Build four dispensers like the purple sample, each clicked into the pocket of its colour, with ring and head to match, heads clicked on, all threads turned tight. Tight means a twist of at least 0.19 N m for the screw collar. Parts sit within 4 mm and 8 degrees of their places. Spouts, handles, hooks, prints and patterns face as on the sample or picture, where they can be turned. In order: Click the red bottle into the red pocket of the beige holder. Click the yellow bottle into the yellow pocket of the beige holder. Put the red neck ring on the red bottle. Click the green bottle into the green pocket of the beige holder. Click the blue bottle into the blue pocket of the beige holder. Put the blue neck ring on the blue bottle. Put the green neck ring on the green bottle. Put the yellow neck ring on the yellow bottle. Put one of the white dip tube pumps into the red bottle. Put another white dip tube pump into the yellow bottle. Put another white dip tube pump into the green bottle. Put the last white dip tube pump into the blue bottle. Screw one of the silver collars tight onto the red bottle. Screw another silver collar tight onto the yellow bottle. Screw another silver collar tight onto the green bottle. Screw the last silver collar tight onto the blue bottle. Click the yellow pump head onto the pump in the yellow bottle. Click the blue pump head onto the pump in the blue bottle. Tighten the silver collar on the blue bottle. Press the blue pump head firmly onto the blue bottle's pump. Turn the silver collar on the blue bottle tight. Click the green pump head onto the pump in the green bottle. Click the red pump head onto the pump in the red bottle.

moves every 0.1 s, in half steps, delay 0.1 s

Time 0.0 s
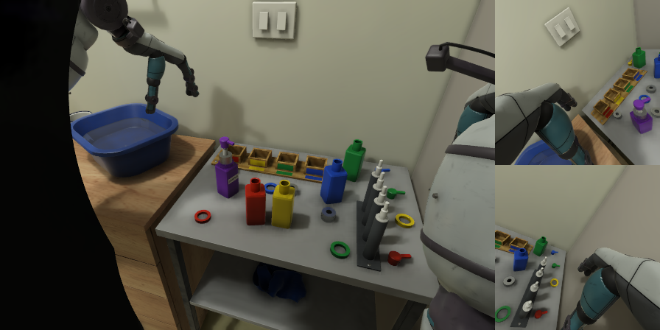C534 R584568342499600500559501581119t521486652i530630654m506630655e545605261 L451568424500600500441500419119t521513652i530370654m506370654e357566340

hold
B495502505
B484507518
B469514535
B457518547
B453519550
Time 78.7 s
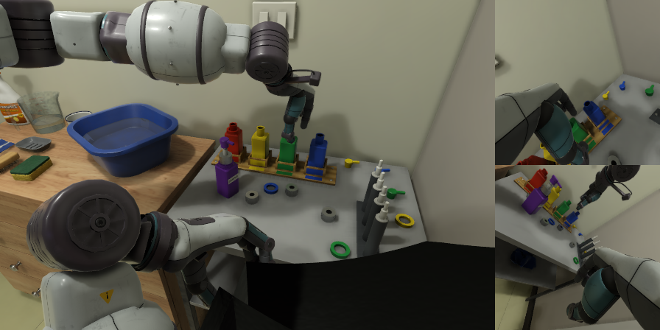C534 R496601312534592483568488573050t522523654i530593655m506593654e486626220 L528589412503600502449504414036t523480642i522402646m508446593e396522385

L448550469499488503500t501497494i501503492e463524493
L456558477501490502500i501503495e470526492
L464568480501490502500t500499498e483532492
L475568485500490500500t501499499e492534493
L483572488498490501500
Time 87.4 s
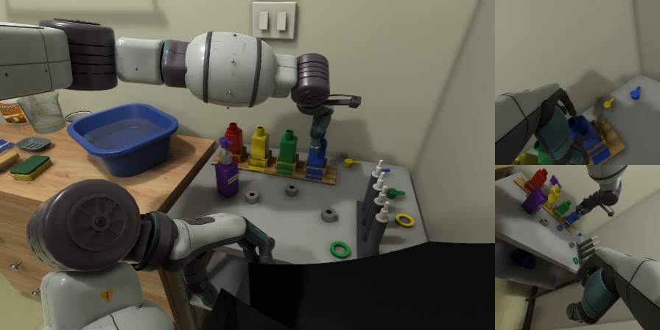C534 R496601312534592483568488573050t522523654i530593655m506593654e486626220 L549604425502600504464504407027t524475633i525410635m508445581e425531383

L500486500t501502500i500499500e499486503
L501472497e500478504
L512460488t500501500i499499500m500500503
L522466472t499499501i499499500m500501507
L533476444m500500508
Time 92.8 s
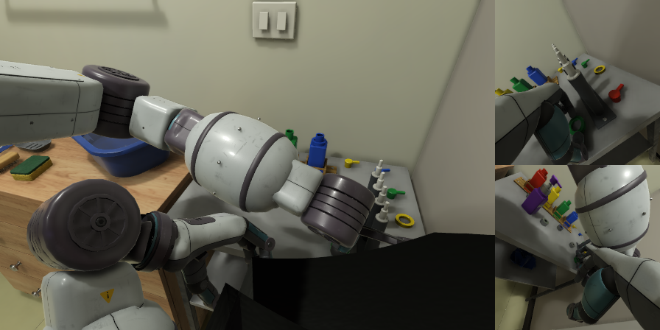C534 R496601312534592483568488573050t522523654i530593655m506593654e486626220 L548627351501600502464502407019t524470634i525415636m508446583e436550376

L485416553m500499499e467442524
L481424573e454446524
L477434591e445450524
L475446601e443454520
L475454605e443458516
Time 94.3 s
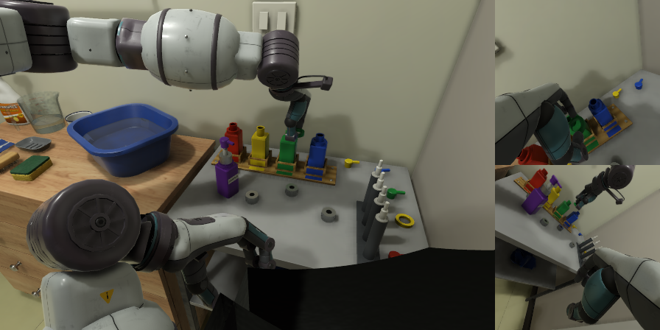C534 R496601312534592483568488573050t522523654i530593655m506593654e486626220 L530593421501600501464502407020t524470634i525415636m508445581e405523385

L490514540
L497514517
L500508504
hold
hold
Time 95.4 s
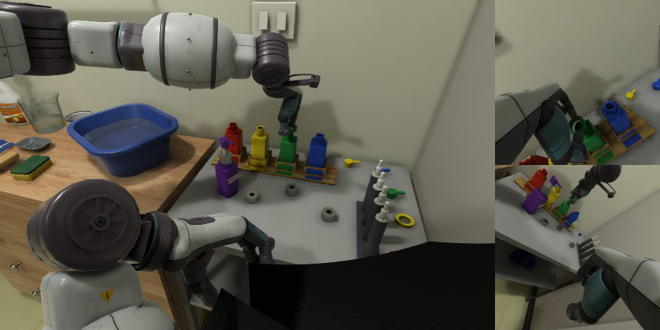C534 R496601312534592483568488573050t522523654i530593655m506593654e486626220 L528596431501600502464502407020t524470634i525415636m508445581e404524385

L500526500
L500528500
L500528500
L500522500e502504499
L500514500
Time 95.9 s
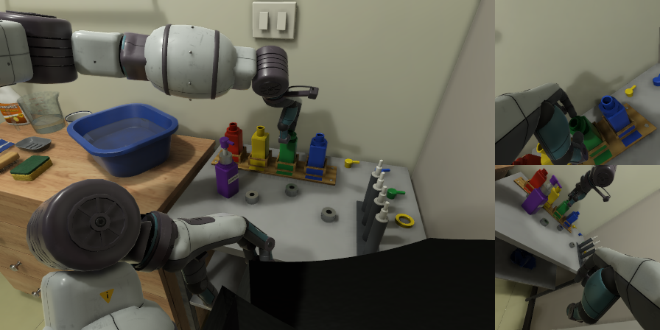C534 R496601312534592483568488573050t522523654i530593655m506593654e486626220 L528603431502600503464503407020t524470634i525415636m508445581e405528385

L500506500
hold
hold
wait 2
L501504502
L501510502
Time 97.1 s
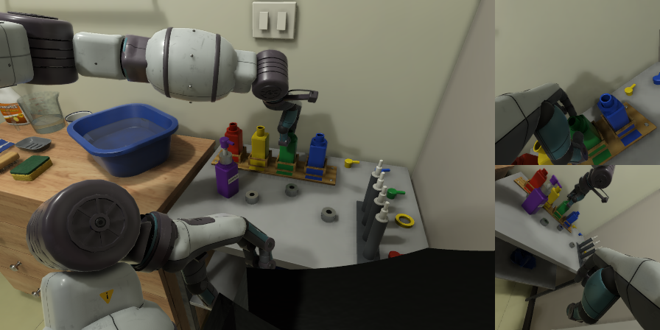C534 R496601312534592483568488573050t522523654i530593655m506593654e486626220 L528604431502600503464503407020t524470633i525415636m508445581e405528385

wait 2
Lt500499499i500502499
Lt500500499i500501500
Lt500501500i500499500
hold
Lt500502500i500499500
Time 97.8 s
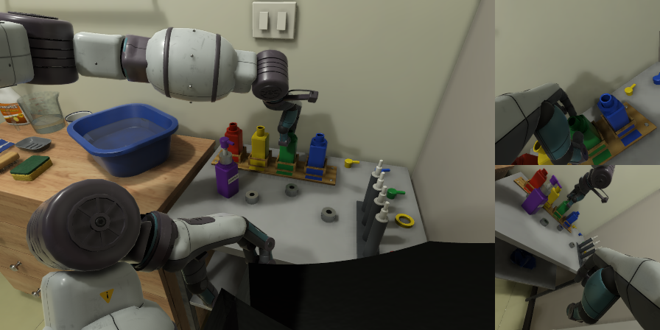C534 R496601312534592483568488573050t522523654i530593655m506593654e486626220 L528604431502600503464503407021t524471633i525414636m508445581e405528385

Lt500502500i500499500
Lt500505500i499496500
Lt500503500
Lt500501500m500501504
Lm500501507
L500496500t500501500i500498499m500500507
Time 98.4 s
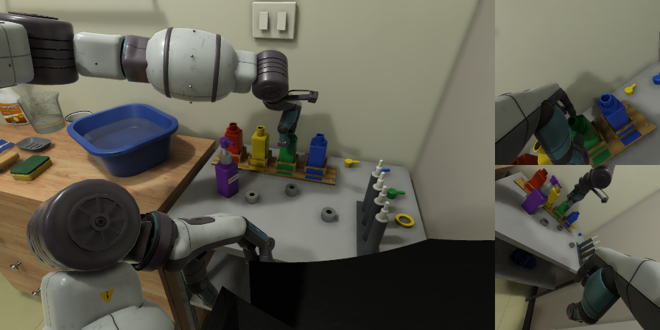C534 R496601312534592483568488573050t522523654i530593655m506593654e486626220 L528604431502600503464503407027t524475633i525409636m508445583e405528385

L500484500m500500507
L501470497m500500505
L512456488
L527450474500502500500m500500502e518474505
L551450454500504500500e537474504
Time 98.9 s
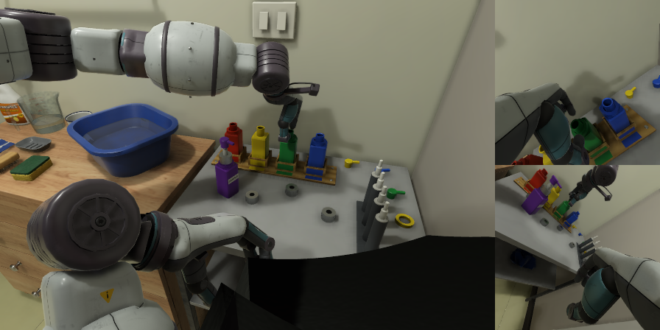C534 R495601312534592483568488573050t522523654i530593655m506593654e486626220 L530597430502600503464503407029t524476633i525408635m508446592e406525385

L568456437500504500500e555480503
L580464427498504501500e566488500
L581470424501506502500e572490499
L583474423501506502500e575490495
L580482422500506500500e578494492
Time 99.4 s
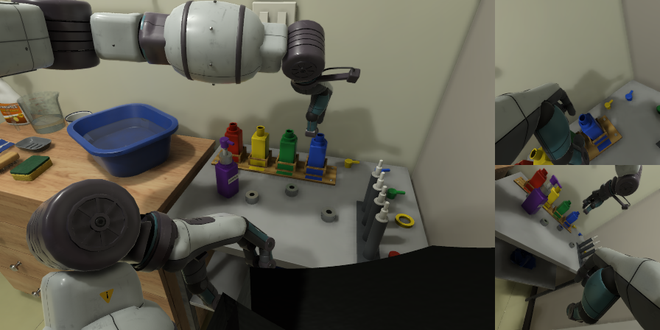C534 R496601312534592483568488573050t522523654i530593655m506593654e486626220 L546587415502600503461503408029t524476633i525408635m508446593e419521385

L583482423500506500500e581492488
L583490423500506500500e582498486
L585496422500506500500e584504480
L583502423500506500500e585506478
L583514423500506500500e585510473
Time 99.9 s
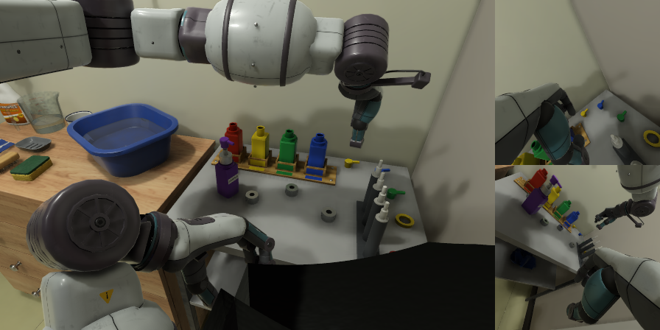C534 R496601312534592483568488573050t522523654i530593655m506593654e486626220 L567584395502600503456503410029t524476633i525408635m508446593e440521382

L579532425500506500500e583520470
L575548434500506500500e575528467
L563568441500506500500e565540465
L547588455e549550468
L534598468499504498500e534554473
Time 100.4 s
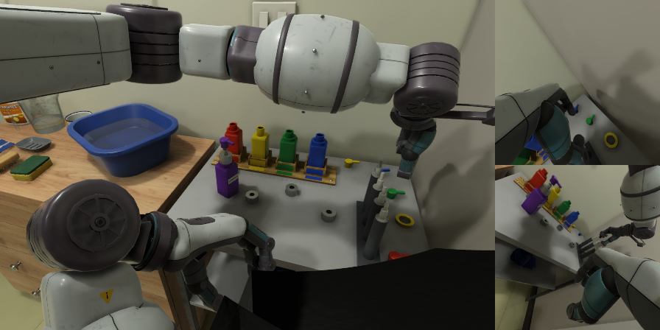C534 R496601312534592483568488573050t522523654i530593655m506593654e487626220 L589595376501600503451503413029t524476633i525408635m508446593e463529372

L518604482499504498500e518556478
L508594494501504497500e509550482
L502574499e502540486
L499556498e502530490
L500532500
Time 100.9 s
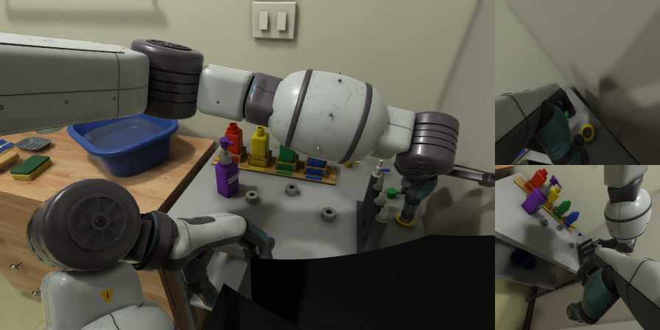C534 R496601312534592483568488573050t522523654i530593655m506593654e487626220 L592619372502600503449503414029t524476633i525408635m508446593e466540368

L498516501
hold
hold
hold
L502508499
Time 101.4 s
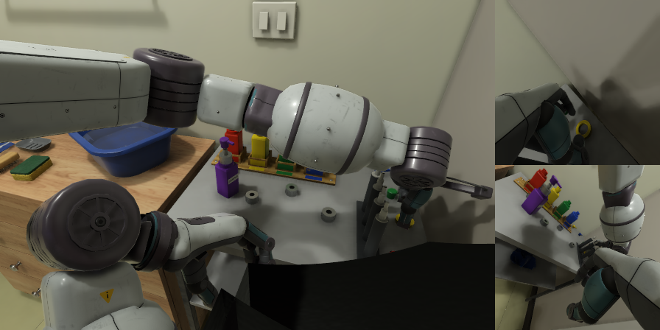C534 R496601312534592483568488573050t522523654i530593655m506593654e486626220 L592621372502600503449503414029t524476633i525408635m508446593e466541367

L503516501
L503522501498502501500
L502520504
L501524502
L500528500
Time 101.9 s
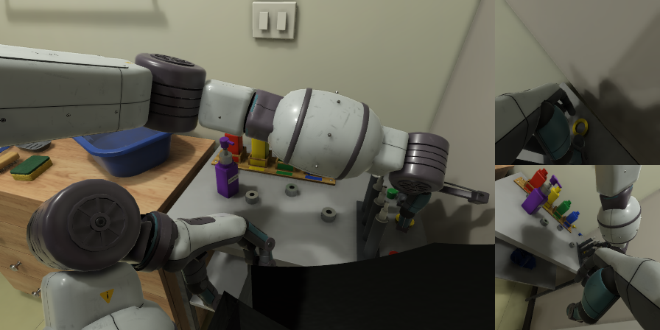C534 R496601312534592483568488573050t522523654i530593655m506593654e487626220 L593626372502600502448502415029t524476633i525408635m508446593e466544366

L499524498
L500516500
hold
hold
hold
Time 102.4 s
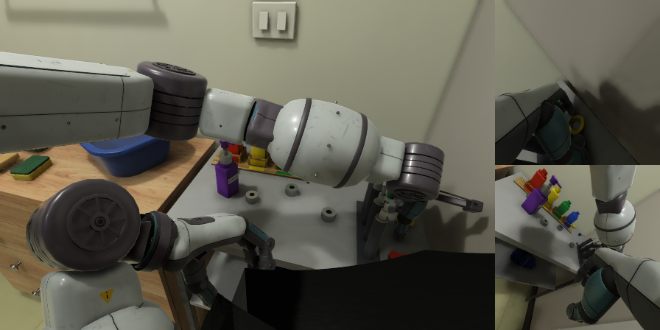C534 R495601312534592483568488573050t522523654i530593655m506593654e486626220 L593630372502600502448502415029t524476633i525408635m508446593e467546365

Lt500499501i500501501
Lt500496501i500505501
Lt500496500
Lt501495500i501505500
L500504500i501505500
L500502500t500497500i500505500
Lt500502500i500501500
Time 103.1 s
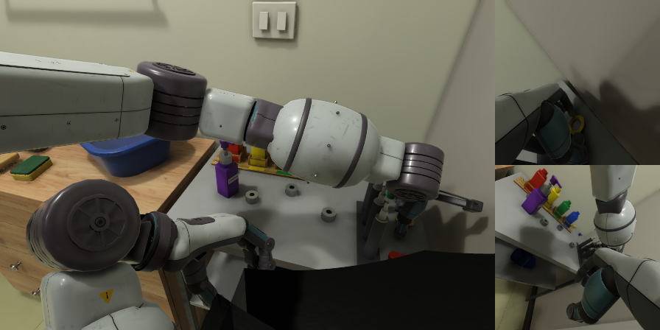C534 R496601312534592483568488573050t522523654i530593655m506593654e486626220 L593630372502600502448503415021t524471633i525414635m508446593e466546365

Lt500500499i500501499m500500498
Lt500498499i500502499m500501496
Lt500496499i500503499
L500502500m500500496
Lm500500496
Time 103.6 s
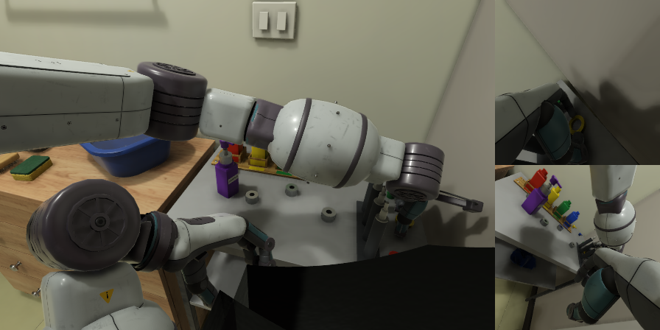C534 R496601312534592483568488573050t522523654i530593655m506593654e486626220 L593630372502600502448503415020t524471633i525414635m508446589e467546365

Li500504500m500500496
L500498500m500500496
L500488500
L500472500m500500497
L501442502i501504498m500499497
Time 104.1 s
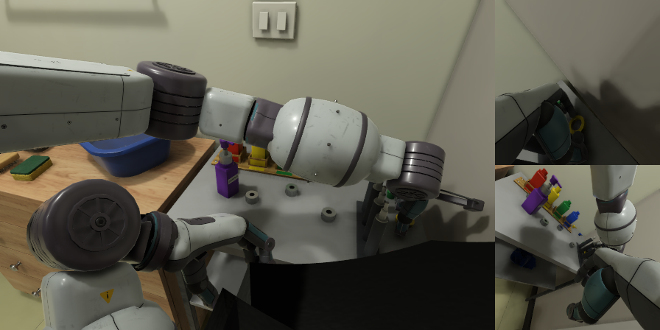C534 R496601312534592483568488573050t522523654i530593655m506593654e486626220 L593627372502600502448503415019t524470633i525414636m508446583e466545366

L498418505e495454518
L496402511e493442523
L492396521e487440524
L485400534e479446526
L477402549e469446528
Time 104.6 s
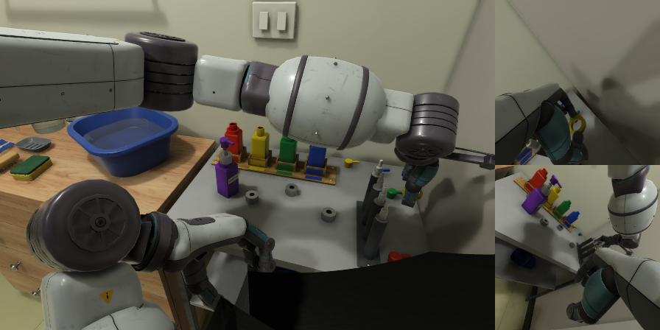C534 R496601312534592483568488573050t522523654i530593655m506593654e487626220 L591603377502600502448503415019t524470633i526414635m508445581e463532371

L462418560e459454530
L450428568e447458532
L439444573e433466532
L431458573e426474531
L422472573e418482528
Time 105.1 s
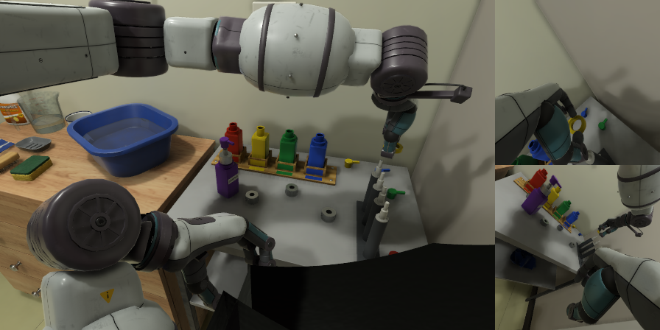C534 R496601312534592483568488573050t522523654i530593655m506593654e487626220 L580587392502600502448503414019t524470633i526414635m508445581e451523378

L414480572e414488525
L411488569e411490522
L408496563e409496519
L407500562e409496514
L407502560e409498510
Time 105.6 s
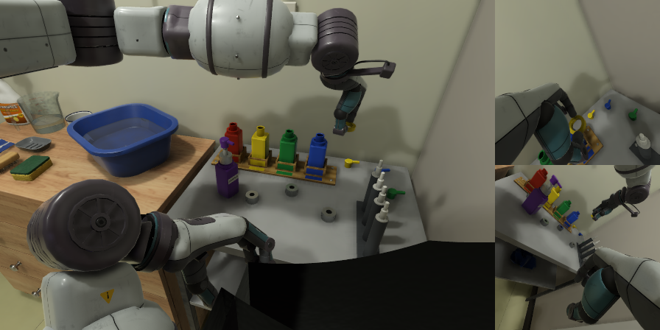C534 R496601312534592483568488573050t522523654i530593655m506593654e486626220 L555583411502600502448503414019t524470633i526414635m508445581e424520385

L406508558e410500507
L403512557501498502500e410502503
L404514554e413502499
L403516553e413502495
L402524551e414506492
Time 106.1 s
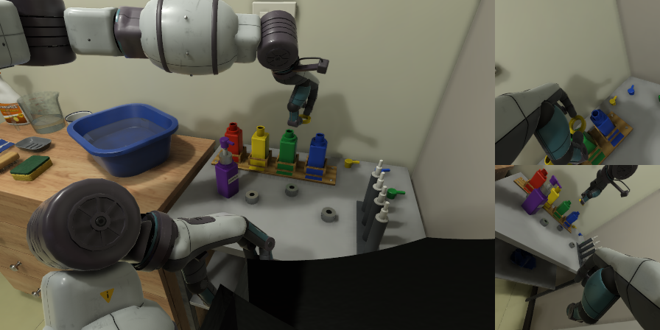C534 R496601312534592483568488573050t522523654i530593655m506593654e486626220 L530586425501600502449503414019t524470633i526415635m508445581e401520385

L405524552e418506490
L414526547e428506488
L427528541e441506488
L448526531
L467530518
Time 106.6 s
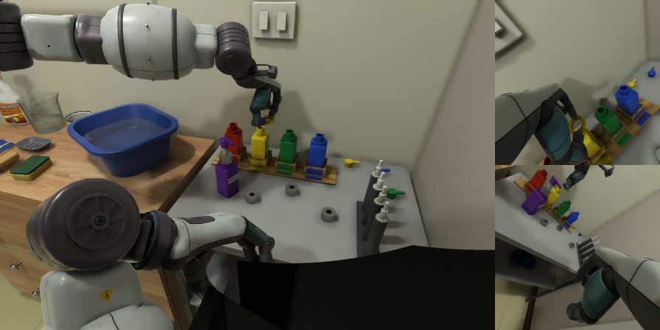C534 R495601312534592483568488573050t522523654i530593655m506593654e486626220 L509593436501600502449503414019t524470633i526415635m508445581e384522383

L486518509
L495510504
L500504500
hold
hold
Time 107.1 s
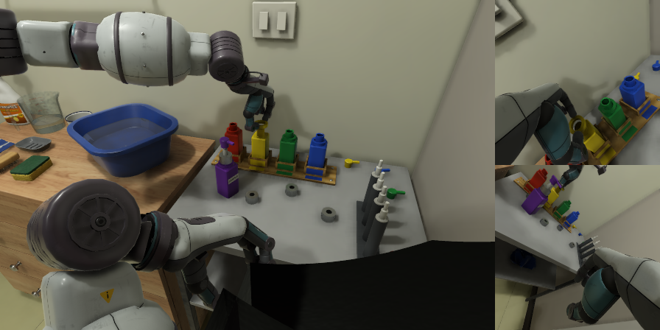C534 R496601312534592483568488573050t522523654i530593655m506593654e487626220 L507596438501600502449502414019t524470633i526415635m508445581e383523382

hold
L500504500501500497500
L500508500
L498518501501500497500
L501524502
L500530500
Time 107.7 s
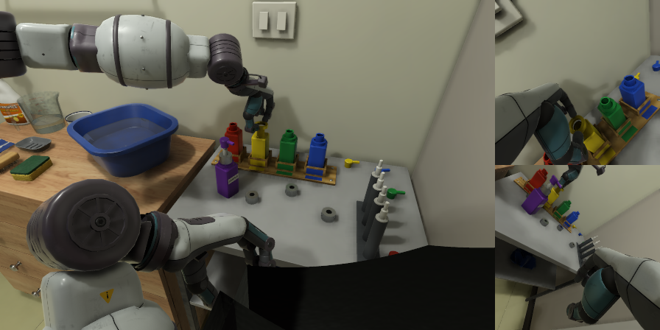C534 R496601312534592483568488573050t522523654i530593655m506593654e487626220 L507597438503600503449504414019t524470633i526415635m508445581e382525382

L500528500
L500522500
L500516500
Le503496501
hold
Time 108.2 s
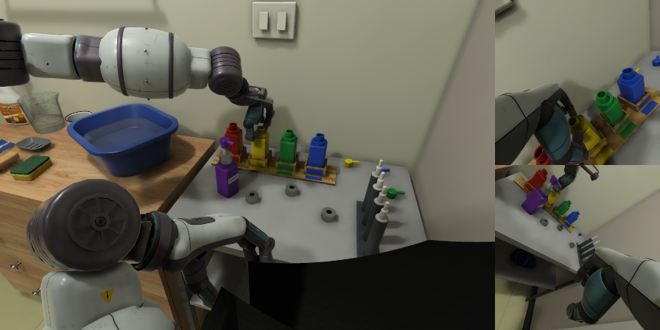C534 R496601312534592483568488573050t522523654i530593655m506593654e487626220 L507604438503600503449504414019t524470633i526414635m508445581e383528382

hold
hold
hold
L500506500
L500510500
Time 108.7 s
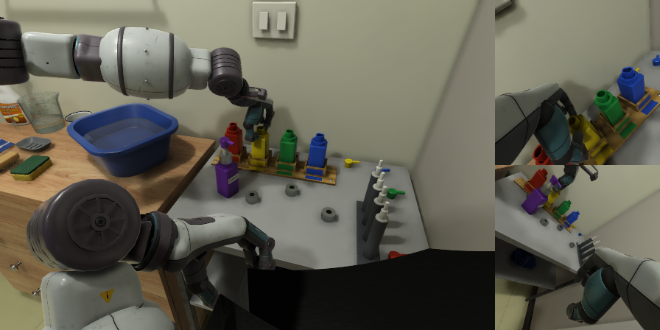C534 R496601312534592483568488573050t522523654i530593655m506593654e487626220 L507604438503600503449504414019t524470633i526414635m508445581e383527382

L500500500
hold
hold
hold
hold
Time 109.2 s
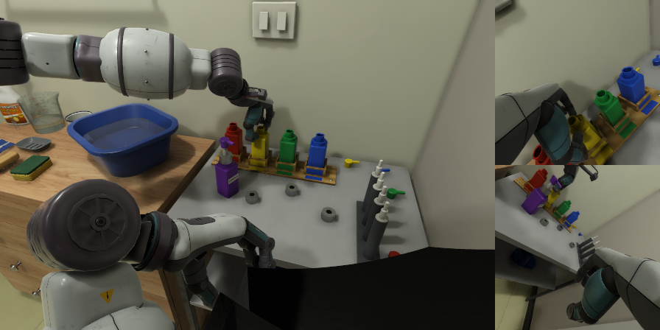C534 R496601312534592483568488573050t522523654i530593655m506593654e487626220 L507604438503600503449504414019t524470633i526414635m508445581e383528382

hold
Lt500499500
Li500502499
Lt500500499i500500501
Lt500501500i500499500
hold
Lt500502500i500499499
Lt500502500i500498500
Lt500503500i500497500
hold
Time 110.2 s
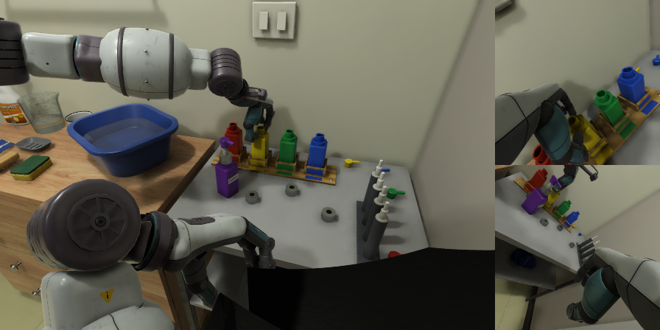C534 R496601312534592483568488573050t522523654i530593655m506593654e487626220 L507604438503600503449504414023t524472633i525412635m508445581e383528382

Lt500502500i500499500
hold
hold
Lm500501504
L500494500m500500507
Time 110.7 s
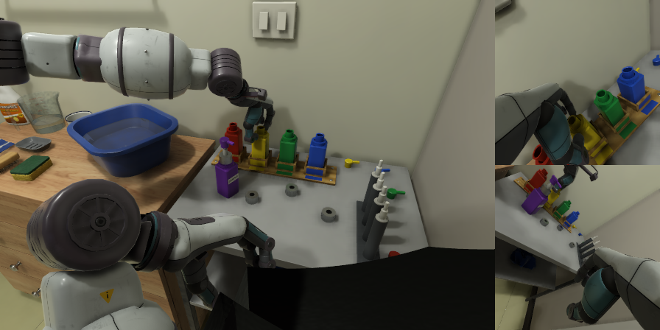C534 R496601312534592483568488573050t522523654i530593655m506593654e487626220 L507604438503600503449504414026t524474633i525410635m508445581e383528382

L500480500i499500500m500500508
L500460500m500500507
L499442498m500500505
L499440498t500500501e495470503
L500452500m500500502e497472504
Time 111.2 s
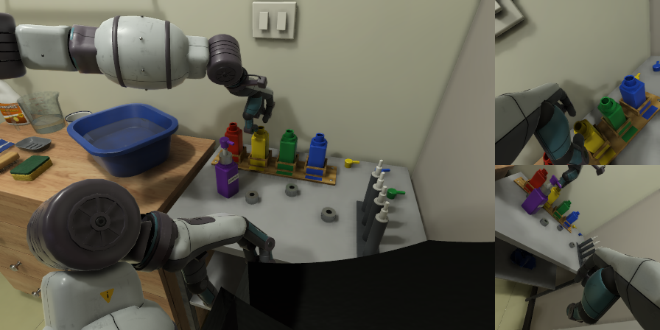C534 R496601312534592483568488573050t522523654i530593655m506593654e487626220 L507593438503600503449504414026t524474633i525410635m508446592e381523382

L500474500
L500490500
hold
hold
hold
Li500499502
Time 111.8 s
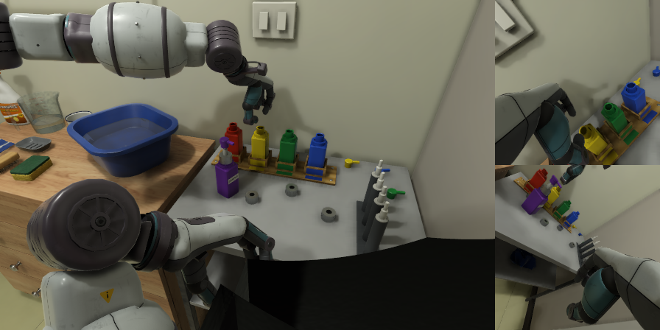C534 R496601312534592483568488573050t522523654i530593655m506593654e487626220 L507590438503600503449504414026t524474634i525410635m508446593e381521382

Lt501505508i500492511m500499512
Lt500518518i501477519m498489536
Lt499531518i502471516m497456556
Lt500533510i505471507m498430548
Lt498522502i505483500m499437525
Lt498510499
